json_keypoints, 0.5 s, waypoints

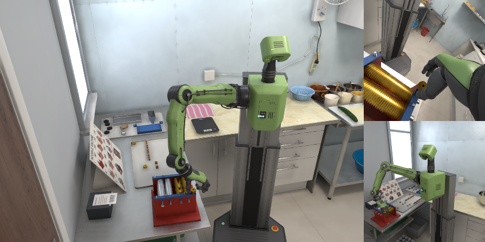R 403 -318 997, 3 -5 -100, -37 93 -6, 52, tips 15 13 124, 23 79 125, 6 80 125, -10 40 66. Base. Camera 1461 -191 1973, -86 -15 -49, -15 99 -3
{"arm": {"points": [400.1, -312.3, 1116.7, 416.6, -351.4, 998.9, 389.9, -284.9, 994.9], "thumb": [15.0, 12.8, 124.2], "index": [23.4, 79.4, 125.4], "middle": [5.9, 79.6, 125.5], "ring": [-9.8, 40.2, 65.6]}, "base": [0.0, 0.0, 0.000]}

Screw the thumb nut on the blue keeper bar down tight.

{"arm": {"points": [387.9, -308.2, 1122.2, 398.8, -336.7, 1002.3, 377.4, -280.5, 1002.1], "thumb": [15.1, 16.0, 124.3], "index": [23.3, 79.4, 125.3], "middle": [5.9, 79.6, 125.4], "ring": [-9.9, 40.6, 65.0]}}
